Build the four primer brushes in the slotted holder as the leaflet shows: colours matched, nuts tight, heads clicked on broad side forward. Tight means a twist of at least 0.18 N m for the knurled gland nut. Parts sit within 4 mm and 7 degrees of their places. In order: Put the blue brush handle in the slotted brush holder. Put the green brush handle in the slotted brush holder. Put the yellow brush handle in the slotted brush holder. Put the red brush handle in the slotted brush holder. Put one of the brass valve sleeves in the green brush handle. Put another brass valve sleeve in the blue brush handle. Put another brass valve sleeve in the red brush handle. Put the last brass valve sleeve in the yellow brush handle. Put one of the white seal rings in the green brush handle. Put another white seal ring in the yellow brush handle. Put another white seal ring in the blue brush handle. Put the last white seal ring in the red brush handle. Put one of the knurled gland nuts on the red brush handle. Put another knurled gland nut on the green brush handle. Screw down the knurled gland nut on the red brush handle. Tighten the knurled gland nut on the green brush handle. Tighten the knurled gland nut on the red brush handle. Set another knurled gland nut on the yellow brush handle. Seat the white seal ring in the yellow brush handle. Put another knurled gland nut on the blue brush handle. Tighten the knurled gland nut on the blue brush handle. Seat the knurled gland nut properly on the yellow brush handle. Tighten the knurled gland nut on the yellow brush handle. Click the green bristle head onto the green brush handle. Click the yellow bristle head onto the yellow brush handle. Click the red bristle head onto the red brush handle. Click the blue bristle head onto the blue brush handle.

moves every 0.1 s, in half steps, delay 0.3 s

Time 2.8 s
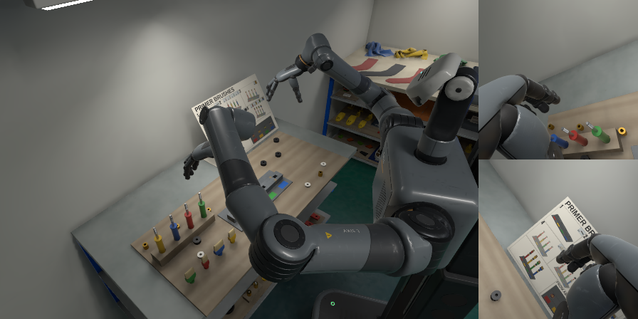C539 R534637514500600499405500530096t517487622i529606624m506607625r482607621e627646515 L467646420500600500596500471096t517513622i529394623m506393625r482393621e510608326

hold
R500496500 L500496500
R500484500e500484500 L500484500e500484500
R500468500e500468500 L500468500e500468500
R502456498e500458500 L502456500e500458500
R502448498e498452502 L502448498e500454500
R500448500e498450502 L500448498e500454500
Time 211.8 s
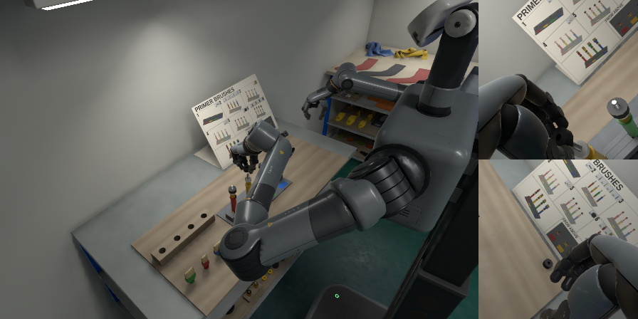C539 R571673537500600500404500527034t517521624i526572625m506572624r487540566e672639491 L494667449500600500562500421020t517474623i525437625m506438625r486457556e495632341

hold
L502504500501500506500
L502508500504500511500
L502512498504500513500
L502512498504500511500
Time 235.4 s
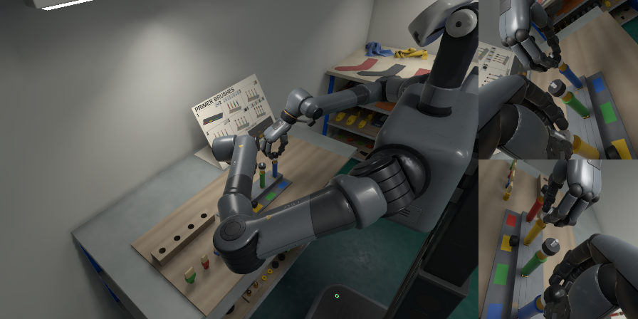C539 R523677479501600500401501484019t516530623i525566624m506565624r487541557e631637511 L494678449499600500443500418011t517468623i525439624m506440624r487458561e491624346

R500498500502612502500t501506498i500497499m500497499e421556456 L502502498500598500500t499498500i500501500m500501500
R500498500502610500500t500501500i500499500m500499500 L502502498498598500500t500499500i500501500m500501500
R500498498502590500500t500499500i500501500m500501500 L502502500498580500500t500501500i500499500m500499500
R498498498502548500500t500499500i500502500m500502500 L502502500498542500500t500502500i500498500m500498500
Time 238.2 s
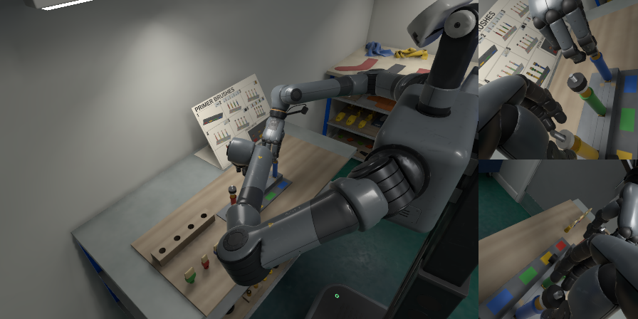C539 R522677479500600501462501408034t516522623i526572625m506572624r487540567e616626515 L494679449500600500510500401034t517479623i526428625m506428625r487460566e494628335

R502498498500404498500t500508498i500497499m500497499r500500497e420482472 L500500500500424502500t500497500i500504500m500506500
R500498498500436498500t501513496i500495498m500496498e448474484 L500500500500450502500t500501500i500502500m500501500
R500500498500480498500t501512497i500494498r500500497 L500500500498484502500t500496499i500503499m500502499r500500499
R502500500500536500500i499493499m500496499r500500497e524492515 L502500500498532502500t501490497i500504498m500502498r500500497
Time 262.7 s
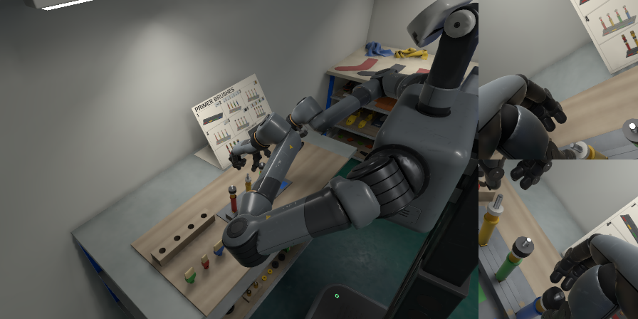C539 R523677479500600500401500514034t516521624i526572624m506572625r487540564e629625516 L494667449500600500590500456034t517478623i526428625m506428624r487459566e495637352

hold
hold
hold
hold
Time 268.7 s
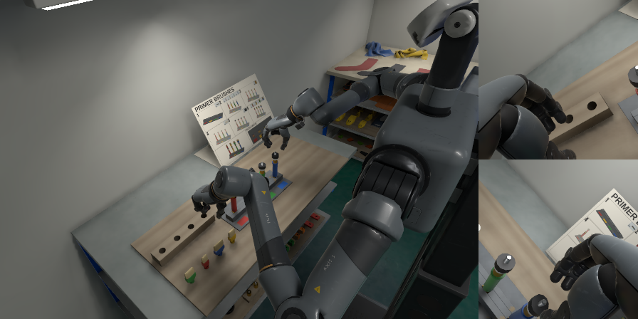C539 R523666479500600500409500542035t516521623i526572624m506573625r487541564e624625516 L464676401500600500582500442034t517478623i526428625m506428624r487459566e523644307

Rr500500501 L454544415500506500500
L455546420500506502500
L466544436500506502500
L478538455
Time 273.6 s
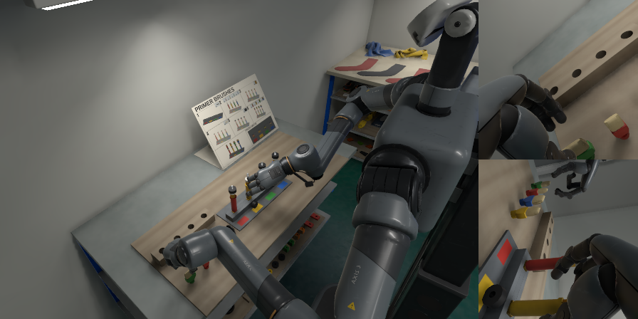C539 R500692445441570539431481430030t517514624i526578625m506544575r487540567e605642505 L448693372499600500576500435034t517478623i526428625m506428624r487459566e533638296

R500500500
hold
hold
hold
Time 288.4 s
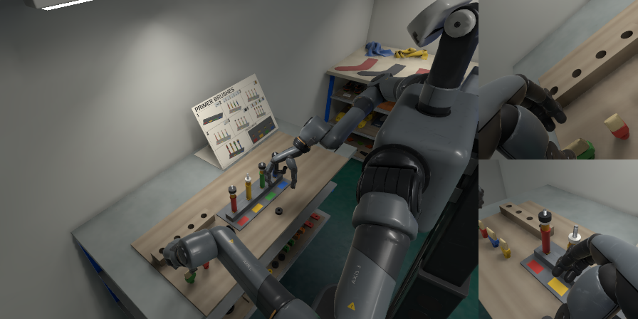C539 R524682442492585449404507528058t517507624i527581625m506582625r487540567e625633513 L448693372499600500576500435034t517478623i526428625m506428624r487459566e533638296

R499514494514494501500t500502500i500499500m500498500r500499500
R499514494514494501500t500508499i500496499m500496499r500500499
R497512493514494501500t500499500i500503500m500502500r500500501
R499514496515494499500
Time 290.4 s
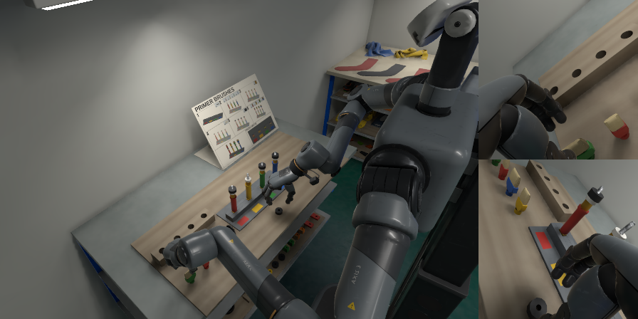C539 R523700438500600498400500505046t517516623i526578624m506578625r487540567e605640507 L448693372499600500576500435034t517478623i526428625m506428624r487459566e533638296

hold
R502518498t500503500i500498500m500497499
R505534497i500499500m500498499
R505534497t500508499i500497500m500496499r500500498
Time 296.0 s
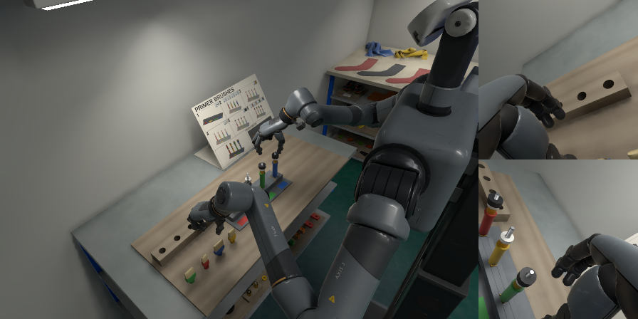C539 R520669477500600500401500513054t517511624i527582625m506582625r487540567e628651502 L467680400499600500593501464045t517484623i526422625m506422625r487459566e526653313

R565508576500508498500 L561470571498466500500
R550506559502506498500 L548480554498474500500e476514589
R535504540 L538486546500486498500e429450539
R525502529500504500500 L529496530498488498500e385384504
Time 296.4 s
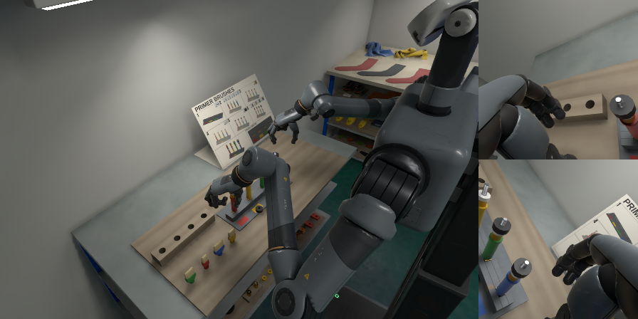C539 R535671495500600499402500519055t516510624i527582625m506582624r487540567e648646501 L481672418499600501600501490045t517484623i526422625m506422625r487459566e519661336

R523504527 L521498516498486498500e400378509
R525504529 L523498519499484496500e428396526
R540504547500504498500 L542508537499480496500e435394561
R558508567500506500500 L557524552498472498500e446396597
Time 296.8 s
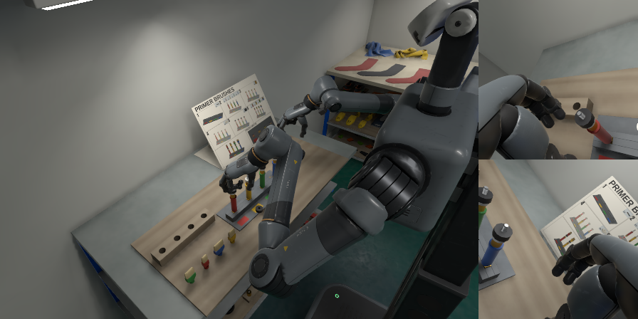C539 R543672504500600500403500523055t516510624i527582625m506582624r487540567e656643500 L489670427498600500600502504045t517484623i526422625m506422625r487459566e501644342

R560508569500506500500 L553550549498468500500e474438601
R548506556500504500500 L544576537500468500500e502496582
R526502532 L528594522500470498500e510514561
R509500508 L516600511500474498500e513520545
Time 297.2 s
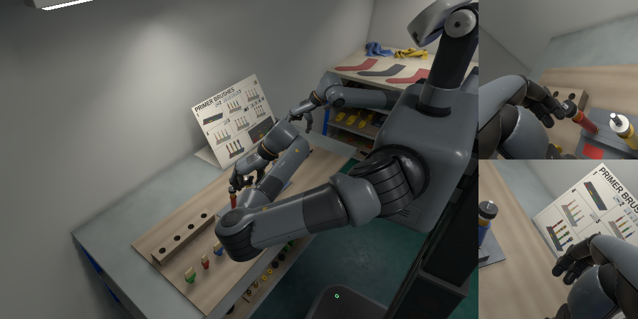C539 R553673515500600500403500525055t516510624i527582624m506582624r487540567e665639496 L498673436499600499598501522045t517484623i526422625m506422625r487459566e490625360

L507588505502478498500e517530528
L504572503502484498500
L502542500
L502516498500498500500
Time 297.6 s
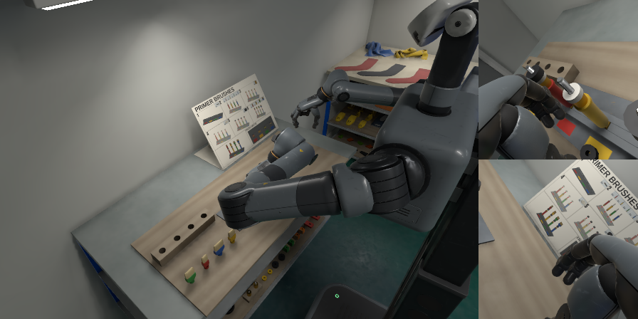C539 R558674521500600500404500527055t516510624i527582624m506582624r487540567e668638495 L504694440500600499591501542045t517484623i526422625m506422625r487459566e494630371

L500502498
hold
hold
hold
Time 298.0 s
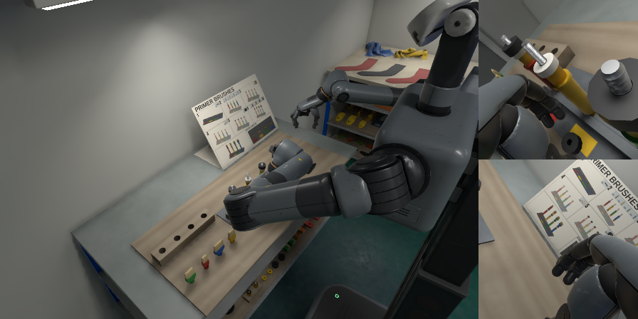C539 R558674521500600500404500527055t516510624i527582624m506582624r487540567e668638495 L504701440500600499588500547045t517484623i526422625m506422625r487459566e495633371

L498512498t500497500i500503500m500503500
L498524498502500500500t500495500i500502500m500502500
L498526498t500498500
L498522498t500497500i500501500m500501500
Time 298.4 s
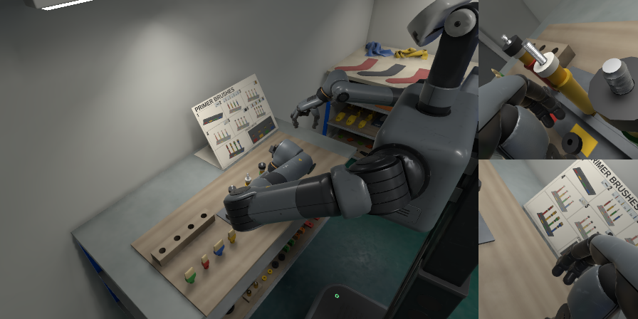C539 R558674521500600500404500527055t516510624i527582624m506582624r487540567e668638495 L504702440500600499588501547045t517484623i526423625m506422625r487459566e495633371

L500518500t500493499i500504499m500504499r500500498
L502514500t500497500i500505500m500505500r500501500
L502508500t500497500r500500501
Lt500498501i500503501m500504501
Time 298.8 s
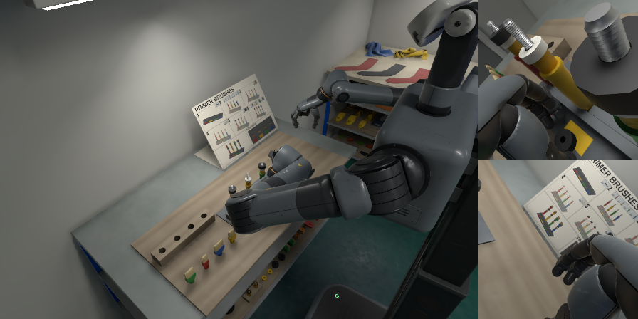C539 R558674521500600500404500527055t516510624i527582624m506582624r487540567e668638495 L503707440500600500588500547038t517479623i526425624m506425624r487459566e496635371

Li500504500m500504500
Lt500497501i500505500m500505500
Lt500496500i499506500m500505500
L500498500t500495500i500505500m500505500
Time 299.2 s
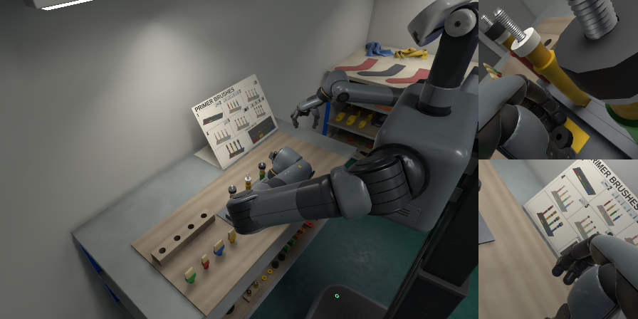C539 R558674521500600500404500527055t516510624i527582624m506582624r487540567e668638495 L504708440500600500588500547029t517475623i526429625m506430625r487459567e496636371

L498488498500502500500t500495500i500505500m500505500
L500470498500506500500t500501500i499506500m500500499
L506444499500516500500t500496499i500502499m500502499r500500499e483468493
L510426500500526500500t501489497i500504498m500505498r500500497e478454489
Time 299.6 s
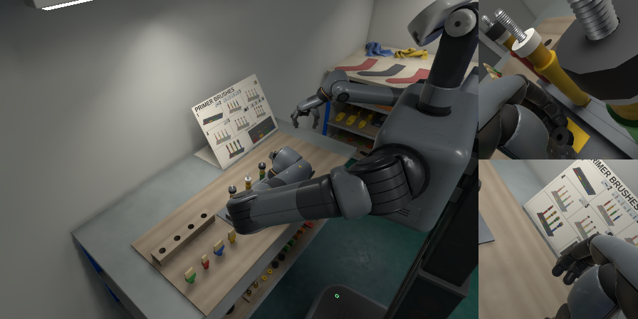C539 R558674521500600500404500527055t516510624i527582625m506582624r487540567e668638495 L504707440500600500589500546021t517473624i525435625m506435625r487459567e496635371

L518420500500532500500t502482495i500505498m500507498e480454488
L527424499498534500500t502482495i499507498m500508497r500500497e484458489
L535432499498536500500r500500497e487464491
L539440500500536500500t501485496m500510496r500500497e489466494
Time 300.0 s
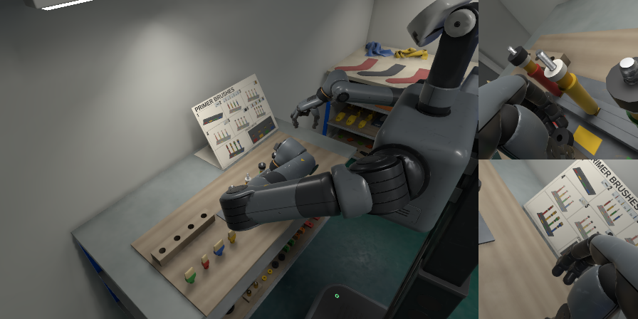C539 R558674521500600500404500527055t516510624i527582624m506582624r487540567e668638495 L506693440500600500595500530019t517472624i525437624m506435625r487459565e492627368

L540446502500536500500r500500497
L540450502500536500500r500500497
L534452505500534500500
L523454507500530500500r500499497
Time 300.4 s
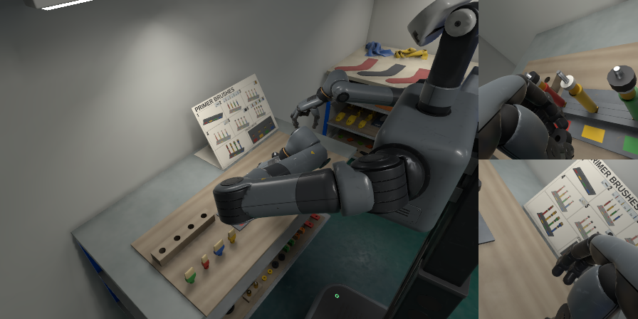C539 R558674521500600500404500527055t516510624i527582624m506582624r487540567e668638495 L514679440499600500600501503017t517471623i525438624m506435625r487459561e490620367

L504458509498528500500
L485460513500526500500
L464462515500530498500r500499499
L448464516500534498500e493454444
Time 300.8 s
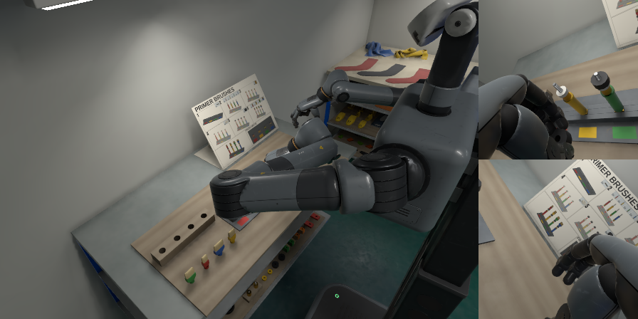C539 R558674521500600500404500527055t516510624i527582624m506582624r487540567e668638495 L519669442499600500598501480017t517471623i525438624m506435625r487459558e488614365

L438470516500536500500e496458436
L434476515500536500500e499464441
Re499500504 L429492517502534500500e503476444
L429508517502532498500
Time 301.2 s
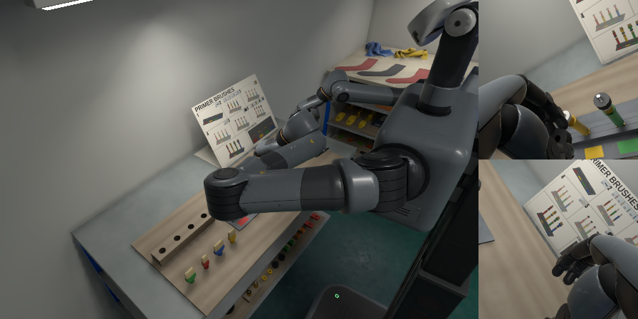C539 R558674521500600500404500527055t516510624i527582625m506582624r487540567e668638495 L511662445500600500591500459017t517471623i525438624m506435625r487458557e487607358

L447526512502526498500
L471540504500518500500
R500500500 L490530500
L498512500
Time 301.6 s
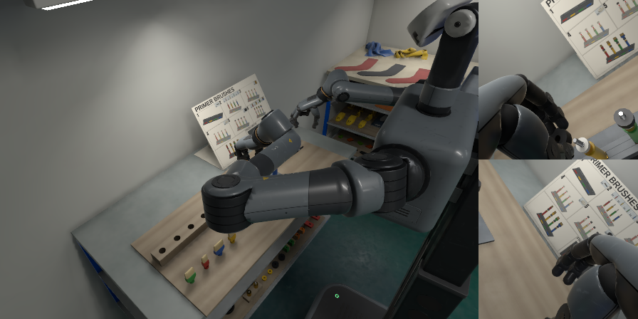C539 R558674521500600500404500527055t516510624i527582625m506582624r487540567e668638495 L495662448500600500577500436017t517471623i525438624m506435625r486458557e488602345

L500502500502500500500
L500500500
hold
L500500500
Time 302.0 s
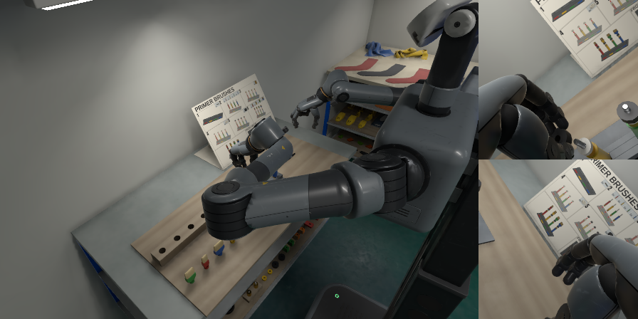C539 R558674521500600500404500527055t516510624i527582624m506582624r487540567e668638495 L494666448499600500574500433017t517471623i525438624m506435625r486458557e488604345

L502502500
L507508507
L510516512
L507518507
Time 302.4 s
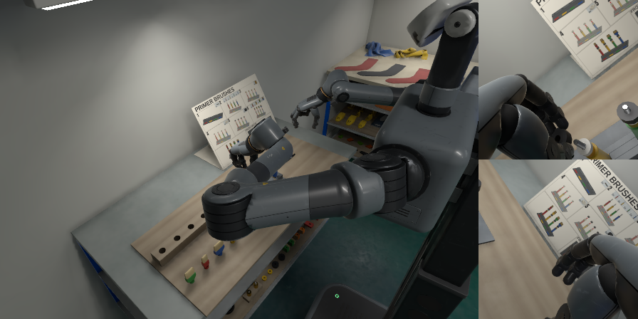C539 R558674521500600500404500527055t516510624i527582624m506582624r487540567e668638495 L494666448499600500574501433017t517471623i525438624m506435625r486458557e488604345

L502512502
hold
hold
hold
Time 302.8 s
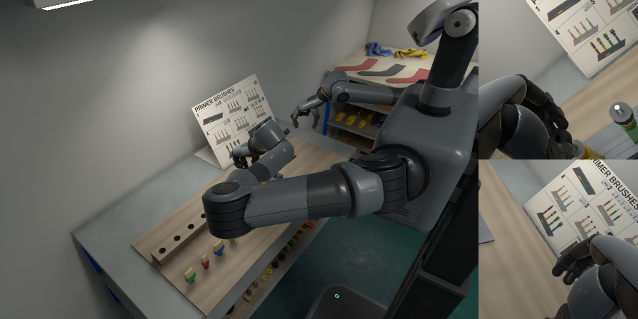C539 R558674521500600500404500527055t516510624i527582624m506582624r487540567e668638495 L495670450499600500574501433017t517471623i525438624m506435625r486458557e488606347

L500502500
L500504498
L500504498
L500502500t500486496i500505499m500511496r500499499
L502504500
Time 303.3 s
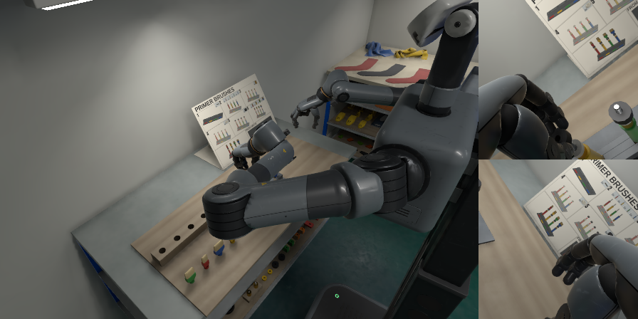C539 R558674521500600500404500527055t516510624i527582624m506582624r487540567e668638495 L495670450499600500574501433017t517471623i525438624m506435625r486458557e488607347

L502504500500498500500
L500502500500486500500
L498502500500472500500
L498504500500466500500e498508530
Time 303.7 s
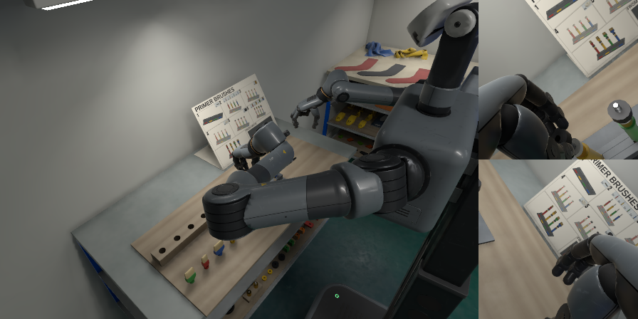C539 R558674521500600500404500527055t516510624i527582625m506582624r487540567e668638495 L495671450499600500575501433017t517471623i525438624m506435625r486457556e488607347

L500504500500468500500
L500502502500482500500
L500502500498494500500
hold
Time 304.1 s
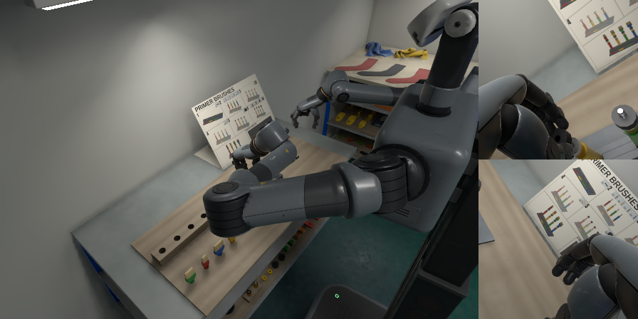C539 R558674521500600500404500527055t516510624i527582624m506582624r487540567e668638495 L495672450500600500586501450017t517471623i525438625m506435625r486457556e487609352

hold
L500500500
hold
hold
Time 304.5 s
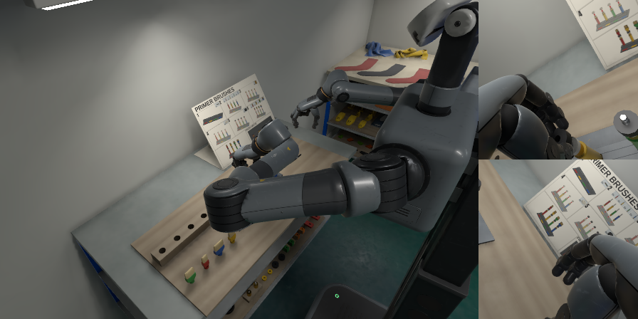C539 R558674521500600500404500527055t516510624i527582624m506582624r487540567e668638495 L495672450500600500589500454017t517471623i525438625m506435625r486457556e487610353

hold
L500500500500496500500t500487496i500504498m500511495
L500500498500476500500i500503499
L500500498500454500500t500488497m500510495
L502500500500446500500
L502502502500448500500e505518548
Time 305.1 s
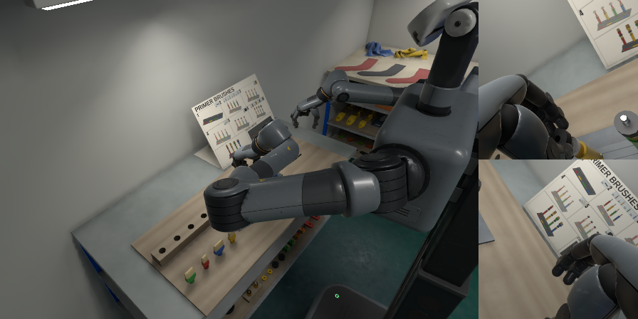C539 R558674521500600500404500527055t516510624i527582624m506582624r487540567e668638495 L495672450500600500592500461017t516471623i525439624m506436624r486457556e487611355

L502516500500466502500
L500530500500496502500
L498524498500544500500
L498508498500586498500e492466425
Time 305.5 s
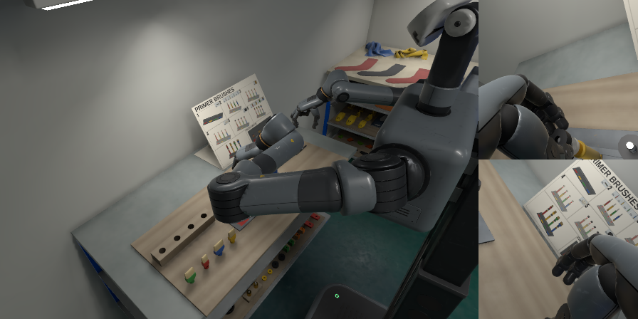C539 R558674521500600500404500527055t516510624i527582624m506582624r487540567e668638495 L495673450500600501600500494018t516472624i525439624m506436624r486457556e488614362

L501504496500606498500e496456407
L501504496500612500500
L500504498500612500500e506454430
L500506498500608498500
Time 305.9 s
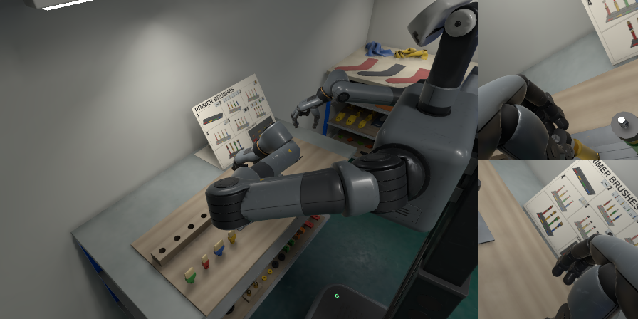C539 R558673521500600500404500527055t516510624i527582624m506582624r487540567e668638495 L495676450500600500584500446018t516472624i525439624m506436624r486457556e487610352

L498504498502594498500e506446479
L498504500502578498500
L496506499500570498500
L496504499500564498500
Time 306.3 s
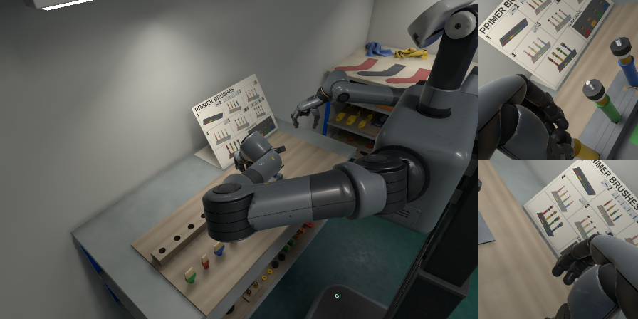C539 R558673521500600500404500527055t516510624i527582624m506582624r487540567e668638495 L495676450499600499522499402018t517472624i525439624m506436623r486457556e489599342

L496504501500558498500
L498504502500556498500
L500504502500560500500e492550511
L500504500500576500500e490580520
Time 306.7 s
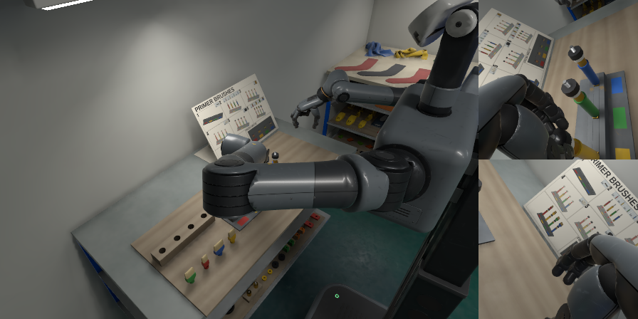C539 R558674521500600500404500527055t516510624i527582624m506582624r487540567e668638495 L495676450500600499474499403018t517472624i525439624m506436623r486457556e489589347

L500504500500594498500
L502502502501606496500
L501502504500610498500t500489497i500502499m500507497
L502502502500610498500t500495499i500501500m500503499e509524598
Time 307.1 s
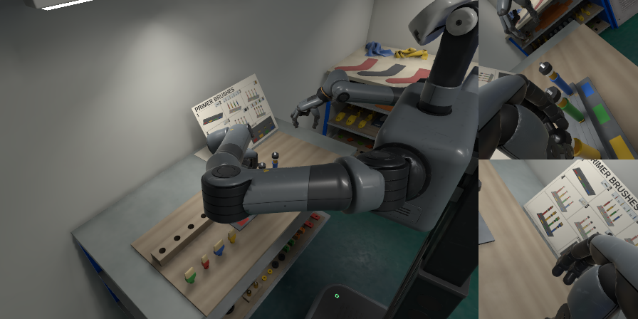C539 R558674521500600500404500527055t516510624i527582624m506582624r487540567e668638495 L495676450499600499427499431018t517472624i525439624m506436624r486457556e487602353

L502502500500608498500t500501500i500499500m500499500
L502502500500574498500i500499500
L502502502498530500500t500502500i500498500m500498500
L500500500t499502500i500498500m500498500
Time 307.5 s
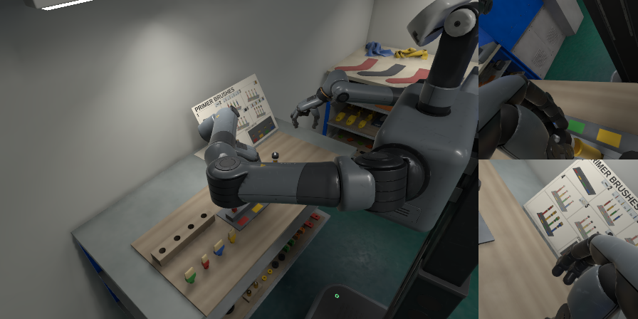C539 R558674521500600500404500527055t516510624i527582624m506582624r487540567e668638495 L495676450500600501400500505019t517472624i525438624m506435624r486457556e488608372

L500500500500502500500t499504500i501495500m500495500
Lt499506499i501492500m500495500r500502504
L502500500t500504500r500503506
Lt500502500m500498501r500501506
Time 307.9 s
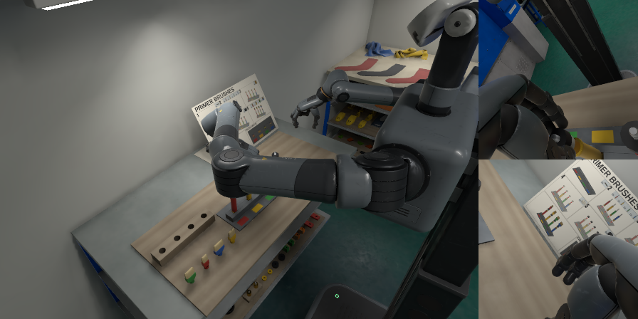C539 R558674521500600500404500527055t516510624i527582624m506582624r487540567e668638495 L495676450500600500402500519025t517475624i525435624m506433624r486457556e490609376

Lr500501506
Lt500499500r500501505
Lm500499500
L500500500500486500500
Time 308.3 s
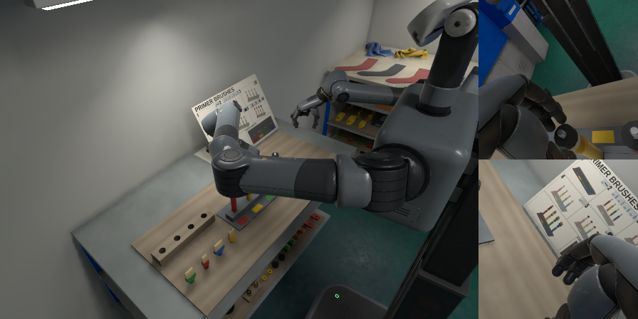C539 R558674521500600500404500527055t516510624i527582624m506582624r487540567e668638495 L495677450500600500402500519034t516479624i526428624m506429625r487459563e490609376

L500500500500446500500e489490453
L500500498500410500500
L499500494500394500500e487480400
L499500494500390500500
